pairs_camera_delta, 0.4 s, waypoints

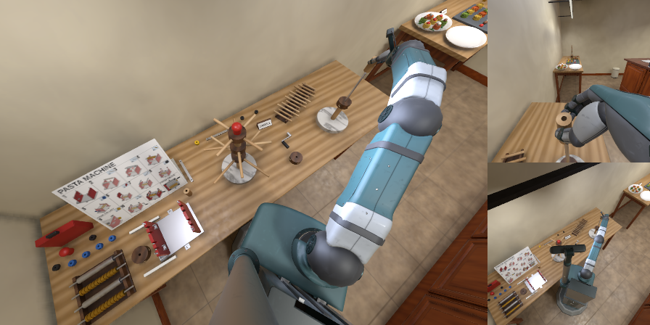R 583 -450 743, -22 -27 94, 94 -30 14, 23, tips 16 27 124, 24 64 126, 7 65 125. Base. Camera 1737, 0 -43 -90

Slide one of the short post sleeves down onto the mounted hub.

position x=+0 y=+54 z=+115 rotation rx=+0.0 ry=+0.1 rz=+0.1 grip=-15 thumb thumb_x=+1 thumb_y=+12 thumb_z=-3 index index_x=-1 index_y=-6 index_z=-1 middle middle_x=+0 middle_y=-5 middle_z=-2 | base forward=+0 left=+0 turn_left=+0.0
